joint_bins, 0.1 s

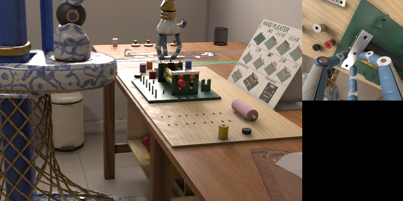R joints -13 18 -6 122 8 40 78, 427 68 931, -1 6 -100, 22 -97 -6, 31, tips 0 -21 149, 20 13 147, -21 14 147. Torso joints 536. Base. Camera 325 -1908 1338, 2 96 -29, 100 -2 2

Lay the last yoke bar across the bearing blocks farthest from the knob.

128 130 128 128 129 126 127 29 128 128 128 128 128 128 128 128 128 128 128 128 128
